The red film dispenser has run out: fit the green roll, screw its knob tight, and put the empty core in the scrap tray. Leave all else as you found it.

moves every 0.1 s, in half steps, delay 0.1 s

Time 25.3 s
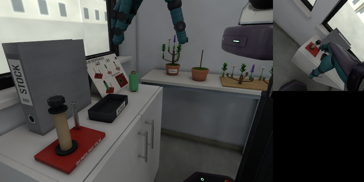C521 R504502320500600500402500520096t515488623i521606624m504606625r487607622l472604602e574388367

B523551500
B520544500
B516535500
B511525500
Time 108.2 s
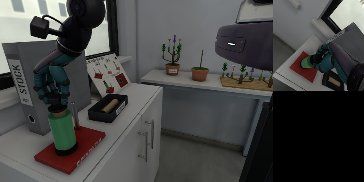C521 R447541342501600499405501532034t517523624i522572625m504571625r487565622l472568610e519414327

R500500500502586500500e571652282
R500500500502596500500
R500500498504612500500
R500500498504626500500
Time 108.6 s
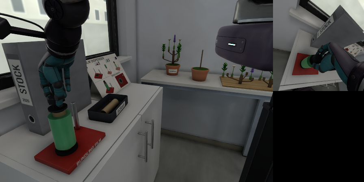C521 R447541342500600497433502574034t518522624i522571625m504570624r487565622l472568610e529433293

R500500498504634500500t500534488m501492498
R502500500504636498500
R502502500502638498500
R504502502502632496500t506534488i498482495m500490496
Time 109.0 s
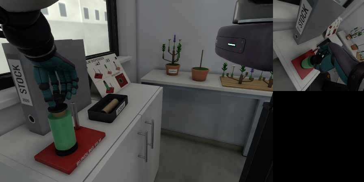C521 R446541342498600498500502600034t513522624i522571625m504571625r487565622l472568610e530459283

R506500502502622496500e408542580
R506500500500600496500
R506500500500576496500
R506500500498548498500t508533488
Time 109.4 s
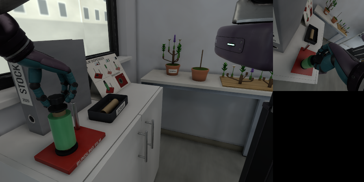C521 R446541342498600501561501579034t512523624i521571625m504572625r487565622l472568610e516466294

hold
R506500500498510498500
hold
hold
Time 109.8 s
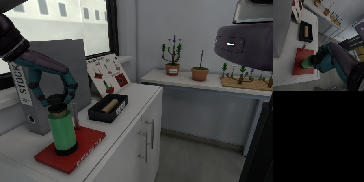C521 R446541342498600500573501569034t514523624i521572625m504571625r487565622l472568610e512467299

hold
R504498500500494498500t504522494i499487497m501493498
R504498500500488498500t501505499i500497499m500498499
R504498500500470498500t500499500i500502500m500502500r500502500l500502500
R504498500500450498500t500497500i500503500m500504500r500504500l500504500
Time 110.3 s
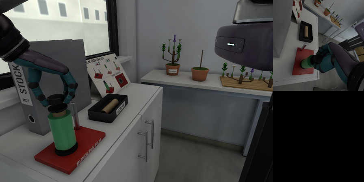C521 R446541342499600501571501570035t514522624i521572625m503572625r487565622l472568610e512467298

R504498498500424498500t500493500i500506500m500507500r500509500l500509500e558492440
R506500498500402498500t500493500m500506500r500510500l500512500
R506498496500382498500t501496500i500502500m500502500r500509500l500508499e589478422
R506498498500370498500t501500500
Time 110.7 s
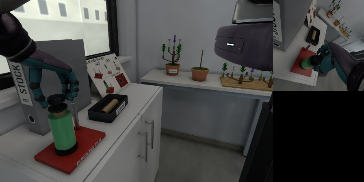C521 R446541343499600500543501590048t514515624i521578625m503578625r487574622l472577610e519465291

R506498498502364500500m501499500
R504500498502362500500
R506500498502364500500t500501500
R506502500502368500500
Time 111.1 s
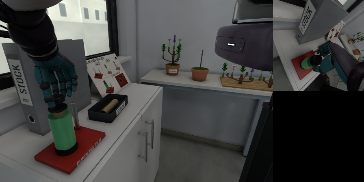C521 R446540342500600498472502596048t515515624i521578625m504578625r487579622l472580609e531455282

R508502501502380500500
R506500498502396502500
R504496496502406502500
R500492494500412504500
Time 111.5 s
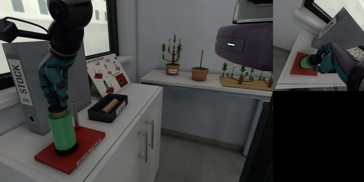C521 R447542343502600499418502557047t515516624i521578625m504578625r487579622l472580609e526427301

R499490492498412504500
R497488492498414504500
R496488494496412504500
R498490494496410502500
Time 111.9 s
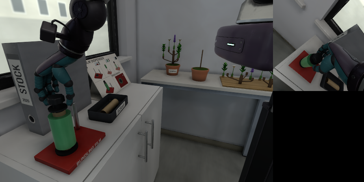C521 R448542343502600501401502512047t515516624i521578625m504578625r487579622l472580609e517412338

R498492498496408502500
R498492500498406502500
R496490502498400502500
R496490504498396502500
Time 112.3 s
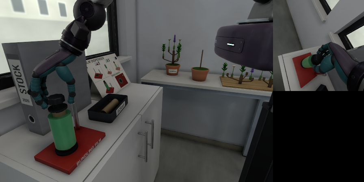C521 R448542342502600501407502463047t515516624i521578625m504578625r487579622l472580609e516416374

R493488508496386504500e527674702
R493488510496376504500
R495490510496368502500
R497494508496364500500
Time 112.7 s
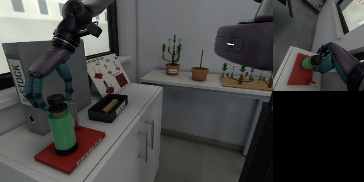C521 R447541341501600502446502416047t515516624i521578625m504578625r487579622l472580609e519439407

R502496506496368500500
R504498502496378498500
R504496500496400498500
R504496500498424498500
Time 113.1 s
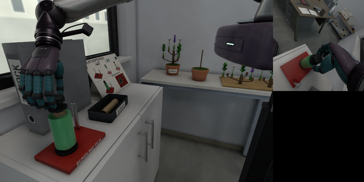C521 R447541342500600501515501401047t515516624i521578625m504578625r487579622l472580609e512458407

R502496500500452498500
hold
hold
R502498502500498500500
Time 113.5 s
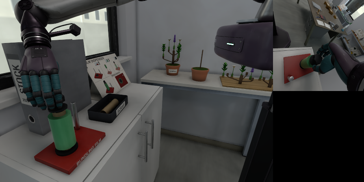C521 R447540342500600501547500412047t515516624i521578625m504578625r487579622l472580609e507462399

hold
hold
R504498500500504500500t500510500i500490500m500491500r500490500l501489500
R504500500500510500500t500512500i500488500m500489500r500487500l501487500
R502498500500528500500t500511500i500489500m500489500l500494500
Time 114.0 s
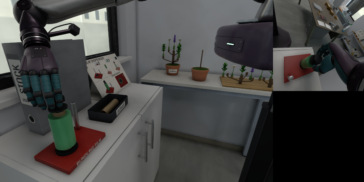C521 R447540342500600501548500412043t515518624i521575626m504576625r487577622l472578609e507462399

R502500502500548500500t501507499i500497499m500502500r500499499e529492540
R502500502500576500500t503521494i499491497m500500498
R502500502500598502500t504533489i499484495m500496497
R502498500500616502500t504531489i499482495m500493498
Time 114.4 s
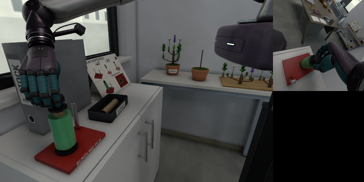C521 R447541342501600501527501404036t514522625i522573626m504572625r487568621l472571609e510460404

R502498498498628502500t504532489i499478494m500489498r500496500l500496500
R502500498498634502500
R502500496498634502500
R504502498498626502500t504533488m500491497
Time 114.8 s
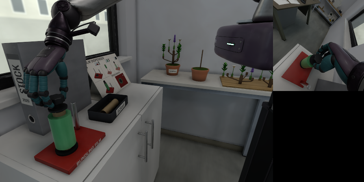C521 R447541342501600501461502408034t515523624i522572626m504571625r487566621l472568609e519446410

R502502498498616502500
R502500500500606502500
R500500500502600500500
R500500502502594500500
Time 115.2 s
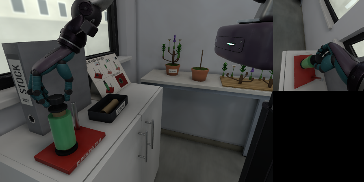C521 R447541342502600499412501453033t512524624i522572625m503572625r487565621l472567609e517420385

R500500502502590502500t508532489
R500500502504588502500
R500500502504586500500
R500500502504584500500
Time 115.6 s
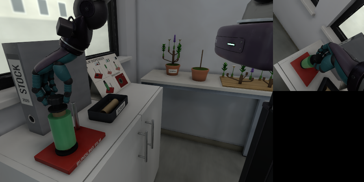C521 R447541342501600498400501502034t514524624i522572626m504572625r487565621l472567609e516411347

R500502500502584500500
R500500500502586500500
R500500498502588500500e571650280
R498498498502600500500
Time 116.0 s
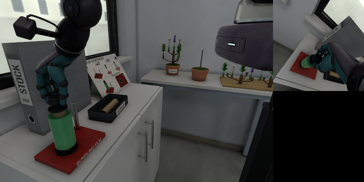C521 R447541343501600498413502548033t518523624i522572626m504570624r487565621l472567609e523421309

R498498498504614500500t501534488m501493498
R498498498504628500500
R500498498504634500500
R500500500504638498500
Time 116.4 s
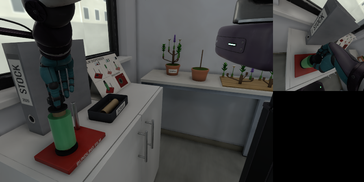C521 R447541342500600497455502589033t516522625i522571625m504570625r487565621l472567609e532448284

R502500500504638498500
R502500502502632496500
R504500502502620496500
R504498502500598496500
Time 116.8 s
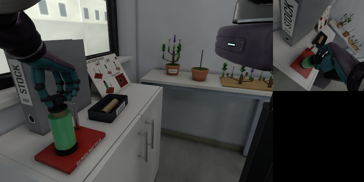C521 R447541342498600499530501595033t512523624i522571625m504571625r487565621l472567609e523463288

R504498502500572496500t509533488m501491497
R506498500500544498500
R506498500500522498500
hold
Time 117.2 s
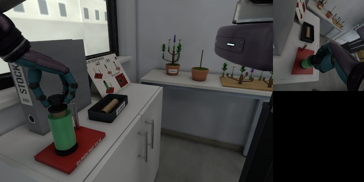C521 R447541342499600501570501572034t512523624i522572626m504572625r487565621l472567609e513466298

hold
Rt509533488i498479494
R504498502
Rt505521494i498487497m500494498
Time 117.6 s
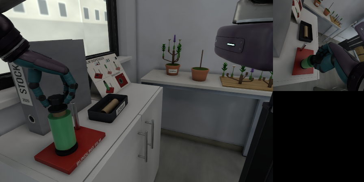C521 R447541342498600501572501569034t513523624i522572626m504571625r487565621l472567609e512466299

R504498502498494498500t500504500i500498500m500499500e500508498
R504498502500484498500t499498500i501501500m500502500r500502500l500502500
R504500500500466498500t499497500i501504500m501504500r500504500l500504500
R504500498500442498500t500492499i501508500m500508500r500511500l500512500
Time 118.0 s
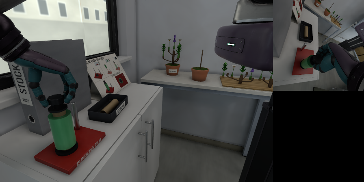C521 R447540342499600500571501571037t513520625i521572626m504572625r487566621l472568609e512466298

R504500498500418498500t501493499i500506499m500507500r500511500
R504500498500396500500t502496500i499502500m500502500e577480427
R504500498500378500500t502501500i499499500m500499500
R504498498500368500500
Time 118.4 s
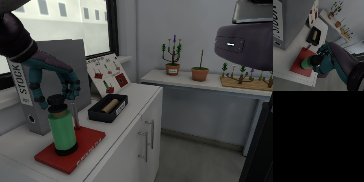C521 R446541343499600499539501592051t514513624i522579625m504579625r487577621l472579609e520464290

R504498498502362500500e573424459
R504498500502362500500t500501500
R506500500502362500500
R506500500502368500500
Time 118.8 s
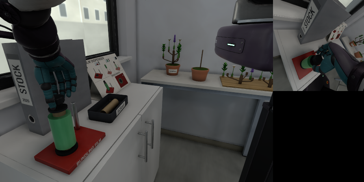C521 R446541342500600498466502594048t515515624i521578626m504578625r487578621l472580609e531452283

R506500500502382502500
R504498498502396504500
R502494496502406504500
R501490492500410504500
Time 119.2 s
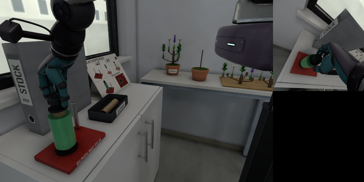C521 R447542343502600499415502552048t515515624i521578626m504578625r487578621l472580609e524424305

R499488492498412504500
R496488494496412504500
R496490496496410504500
R496490498496408502500
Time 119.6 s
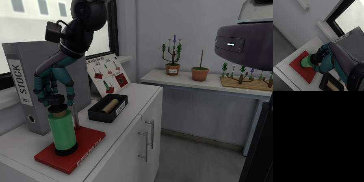C521 R448542342502600500400502506048t515515624i521578626m504578625r487578621l472580609e516412342

R498490498498406502500
R496490502498404502500
R496490504498400504500
R493490508496394504500
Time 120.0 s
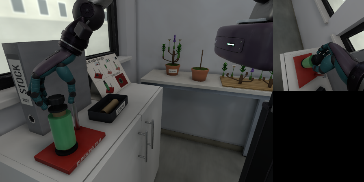C521 R448542341503600501410503455048t515515624i521578626m504578625r487578621l472580609e516418379

R493488510496382504500
R493488512496372502500
R495490512496366502500
R499494508496366500500
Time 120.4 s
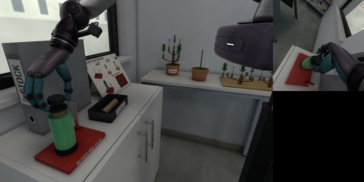C521 R447541341501600502454502411047t515515624i521578626m504578625r487578621l472580609e519445410

R502498504496374500500
R504498502498388498500
R504498502498412498500
R504498502500440498500
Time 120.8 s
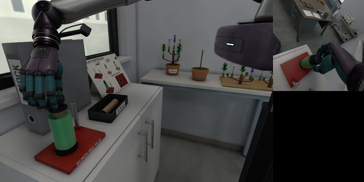C521 R447541342500600501523501403047t515515624i521578626m504578625r487578621l472580609e512462406

R502498502500466498500
hold
R502498500
hold
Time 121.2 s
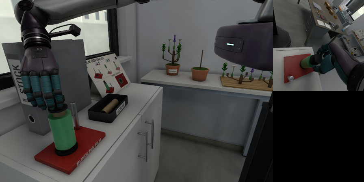C521 R447541342500600501548500412047t515515624i521578626m504578625r487578621l472580609e507464400

hold
R502498500500504500500t500509500i500490500m500491500r501491500l501489500
R502498500500512500500t500512500i500488500m500488500r501488500l501488500
R502498500500528500500t500511500i500489500m500489500r500489500l500494500
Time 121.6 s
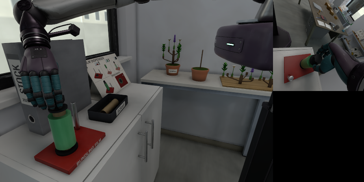C521 R447541342501600501547500412039t515520624i521573626m504573625r488573621l472574609e507464400

R504498502500548500500t501505499i499496499m500501500r500497500l500499500
R502500502500574502500t502518495i499490497m500499498
R502500504500598502500t504531490i499484495m500495497e558460566
R502498502500616502500t504532489i499481494m500492497
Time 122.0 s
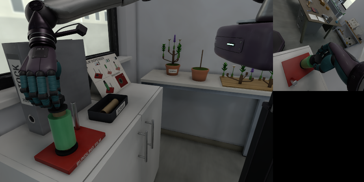C521 R447541342501600501520501402035t515522624i521572626m504572625r488567621l472570609e510462405

R502498500498628502500t504532489i499478494m500490497r500497500l500497500
R502500498498634502500m500489497
R504500496498634502500
R504500498498626502500t504532489
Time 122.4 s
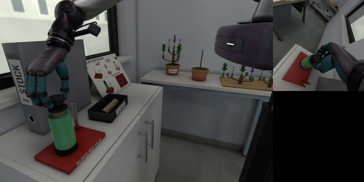C521 R447541342501600501452502412034t515523624i522572626m503571625r488565621l472567609e519448411

R504502498498614502500
R502500500500604502500
R502500500500598502500
R500500502502594500500
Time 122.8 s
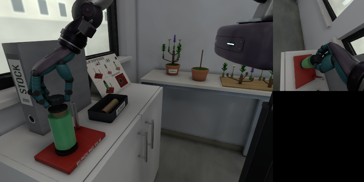C521 R447541342502600499409501458033t512523624i522572626m503571625r488565621l472567609e517420385

R500500502502590500500t508532489
R500500502502588500500
R502500502504588500500
R502502502504588500500
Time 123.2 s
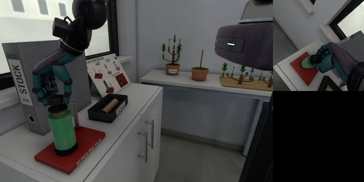C521 R447541342501600498400501508033t515523624i522572626m503571625r488565621l472567609e516412346

R502502500504588500500
R500500498502590500500
R500500498502594500500t502533489m501492498
R500500498502606500500
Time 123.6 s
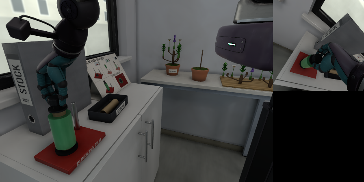C521 R447541343501600498416502555033t518522624i522572626m503569625r488565621l472567609e523421309

R498498496504620500500e547690363
R498500496504630500500t501534488
R500500498504636500500
R502500498504638500500
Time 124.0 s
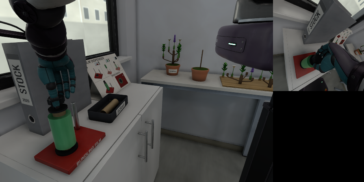C521 R447541342500600498468502595033t514522624i522571626m504570625r488565621l472567609e531448284

R502500500504636498500
R502500500502630496500
R504500500500618496500
R504500500500594496500t509533489i498480494m501490497
